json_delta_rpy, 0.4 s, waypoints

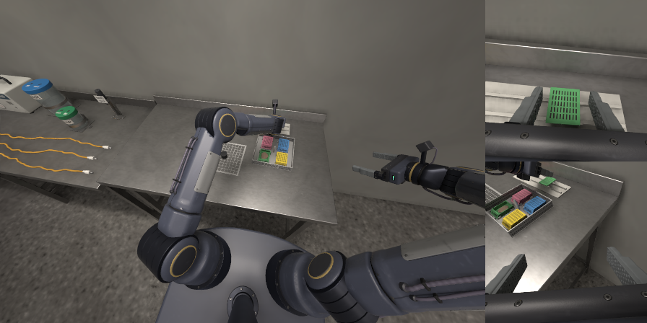R 471 -379 159, 61 55 -58, 67 -74 0, 110. L 758 -19 62, 82 1 -57, 2 -100 0, 63. Base. Camera 45 12 656, 56 11 -82, 19 -98 0

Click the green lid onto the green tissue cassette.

{"right": {"position": {"x": -0.6, "y": 0.1, "z": 0.3}}, "left": {"position": {"x": 8.2, "y": -0.3, "z": -30.4}, "rotation": {"roll": 0.0, "pitch": -0.2, "yaw": -0.1}}}
